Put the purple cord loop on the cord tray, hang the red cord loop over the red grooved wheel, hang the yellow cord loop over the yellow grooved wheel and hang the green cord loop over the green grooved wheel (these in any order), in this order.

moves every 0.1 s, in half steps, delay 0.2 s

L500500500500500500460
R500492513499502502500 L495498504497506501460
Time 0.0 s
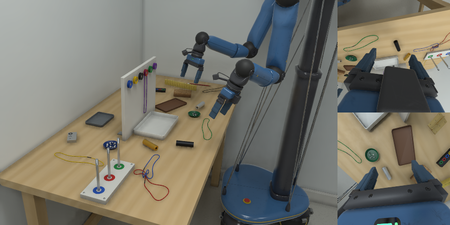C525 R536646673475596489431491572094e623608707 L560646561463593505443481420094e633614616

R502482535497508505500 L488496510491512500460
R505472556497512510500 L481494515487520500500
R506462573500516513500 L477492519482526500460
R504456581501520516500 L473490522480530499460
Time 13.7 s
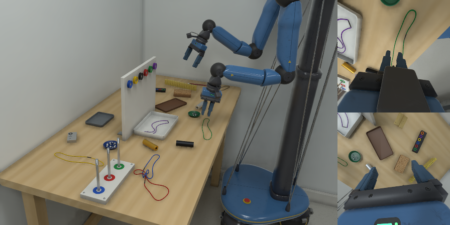C525 R537631703459591494451484586094e633612716 L555669611483599499598517495020e645613613

L490560484501496480500
L493556487501496480500
L495546493502496487500
L497536496501498494500
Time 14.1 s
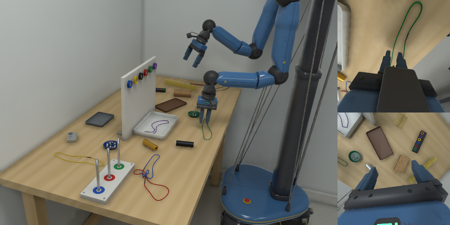C525 R537631703459591494451484586094e633612716 L553680607495600500600505498020e637614614

L501526498
L501516498
L500508500500500500500
hold
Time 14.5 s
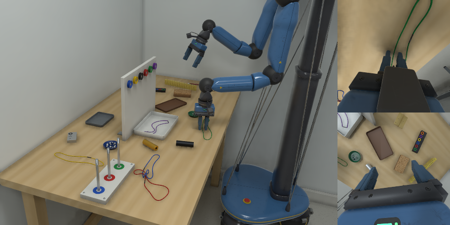C525 R537631703459591494451484586094e633612716 L552688607500600500600500499020e631614613

hold
L502502501500500500480
hold
hold
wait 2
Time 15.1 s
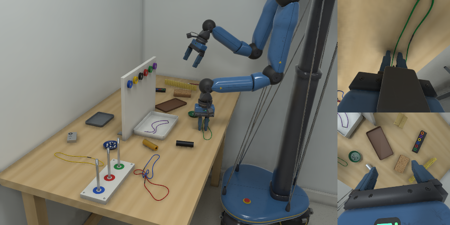C525 R537631703459591494451484586094e633612716 L552688607500600500600500499014e631614613

hold
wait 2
L496480500500502504500
L489458499499504511500
L487444500499504520500
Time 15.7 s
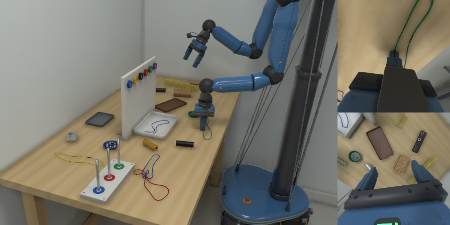C525 R537631703459591494451484586094e633612716 L552688607499600500600501499002e631614613

L487436500497504528500
L482426500496506534500
L479420501496508534500
L475412501496508529500
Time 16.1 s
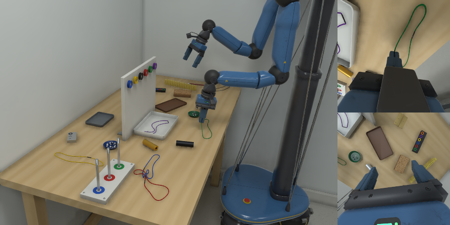C525 R537631703459591494451484586094e633612716 L550677606486599499599514496002e638614614

L467402503495508522500
L463400506496510512500
L460400509498510504500
L452402514499508502500
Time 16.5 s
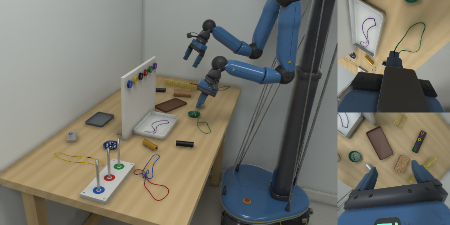C525 R538630703459591494451484586094e633612716 L543654607463593497593536489002e644613614

L448406518499508502500
L443412523499510502500
L436418528501510503500
L428426535501510503500
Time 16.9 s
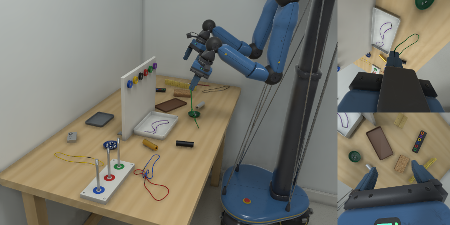C525 R537631703459591494451484586094e633612716 L533633610461592499591538482002e630614613

L423434541503510504500
L417446547509510509500
L414456553513512514500
L423468550513512514500
